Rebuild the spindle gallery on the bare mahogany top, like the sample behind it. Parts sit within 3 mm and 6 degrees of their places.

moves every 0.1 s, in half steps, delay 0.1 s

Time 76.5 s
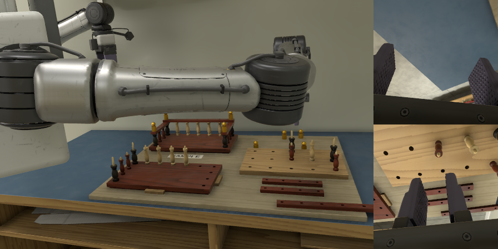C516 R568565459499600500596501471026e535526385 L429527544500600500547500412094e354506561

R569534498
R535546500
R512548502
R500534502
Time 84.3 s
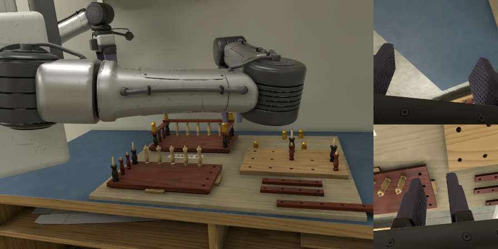C516 R533562468499600499596500471028e534528387 L429527544500600500547500412094e354506561

R604510524
R603512526
R603516526
R599520525
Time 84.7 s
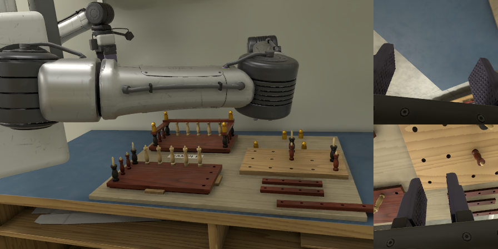C516 R554565473499600500596501471028e533527395 L429527544500600500547500412094e354506561

R590526521
R574530519
R545534512
R519534505
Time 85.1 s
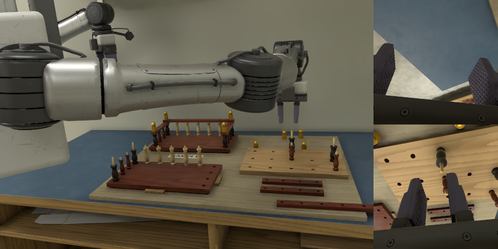C516 R569570476499600500596501471028e529527405 L429527544500600500547500412094e354506561

R504524501
hold
hold
hold
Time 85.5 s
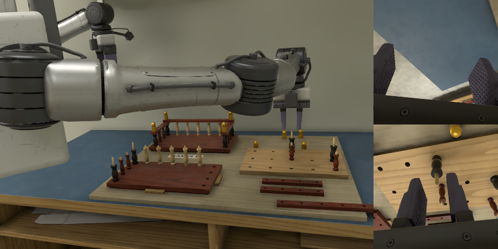C516 R570573477500600500596500471028e529528406 L429527544500600500547500412094e354506561

R500516498
R501536496e500512500
R499558496e498522500
R498564498
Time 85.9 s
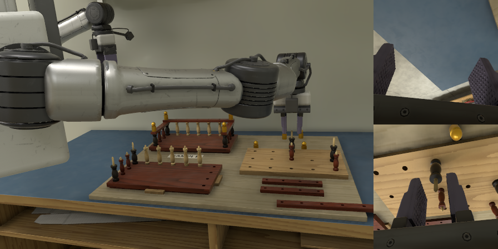C516 R570579476500600500596500471028e529531405 L429527544500600500547500412094e353506561

R498556500
R500536500
R502518500
hold
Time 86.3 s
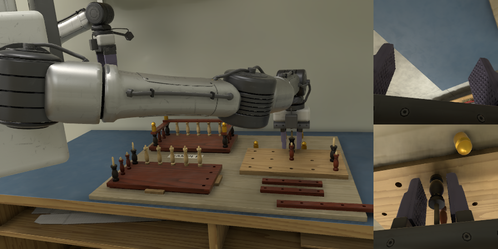C516 R570588476500600500596500472028e527535406 L429527544500600500547500412094e353506561

hold
R500498500500502500472
hold
R500500500500500500500
hold
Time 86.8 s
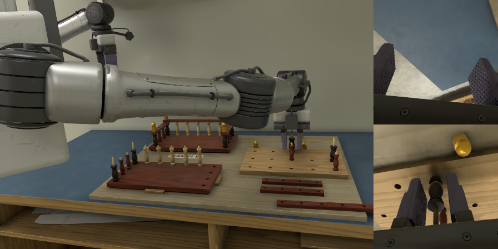C516 R570588476500600500596500471021e527535406 L429527544500600500547500412094e354506561

hold
hold
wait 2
R500486500
R498472500
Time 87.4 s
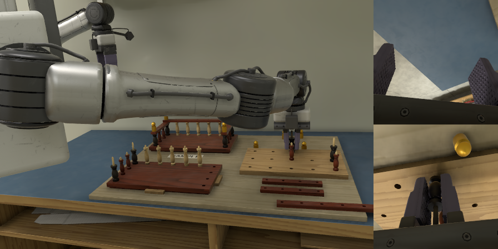C516 R570587476500600500596500471015e528535406 L429527544500600500547500412094e354506561

R496458499
R489454496
R462458487
R433468478e522492439
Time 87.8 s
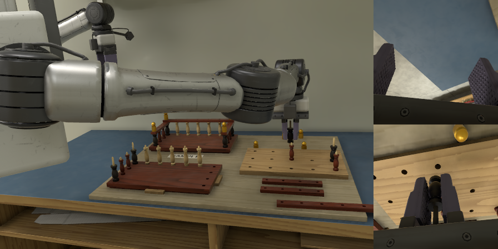C516 R566578475500600500596500471015e530532402 L430527544500600500547500412094e353506561

R412480471
R402486467
R398490469
R396492468
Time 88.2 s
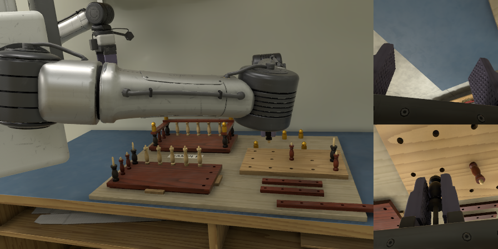C516 R547575469501600500596499471015e534533388 L429527544500600500547500412094e353506561

R396496468
R396500466e504508466
R398502467
R402508469
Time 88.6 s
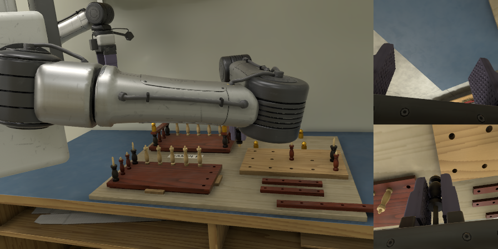C516 R526574462501600500596499471015e534535381 L429527544500600500547500412094e354506561

R419516476
R440526482
R467532490
R489534496
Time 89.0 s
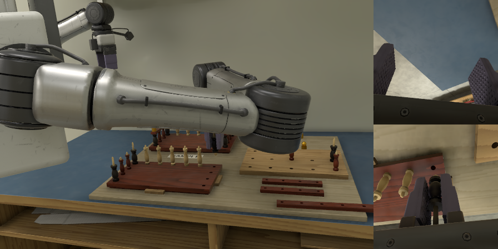C516 R513579458500600500596500471015e534539379 L429527544500600500547500412094e354506561

R498522500
hold
hold
hold
R502508500
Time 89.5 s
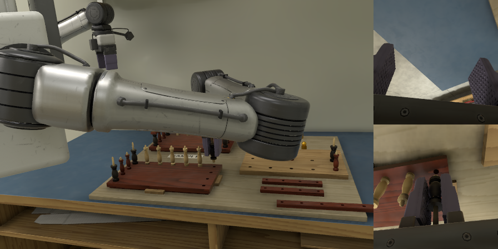C516 R512581458500600500596500471015e533541379 L429527544500600500547500412094e354506561

R502514500
R500518500
R500516500
R500516500
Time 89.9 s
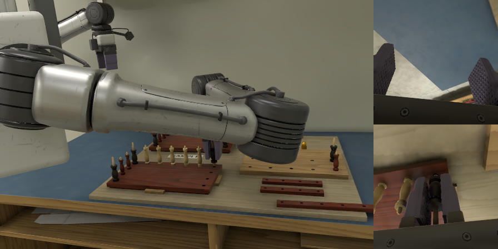C516 R513585458500600500596500471015e533542379 L429527544500600500547500412094e354506561

R500516500
R500516502
R500510502
hold
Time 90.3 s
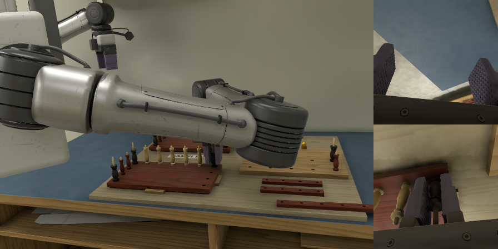C516 R513587458500600500596500471015e532544379 L429527544500600500547500412094e354506561

hold
R500504500500500500510
R500504500500500500508
hold
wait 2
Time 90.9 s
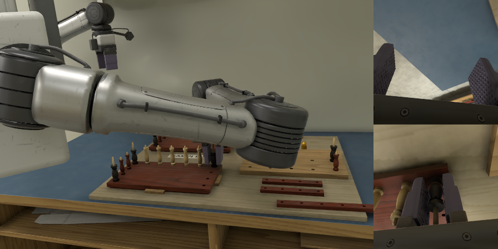C516 R513588458500600500596500471025e532544379 L429527544500600500547500412094e354506561

hold
R500490500
R500472500
R502444500
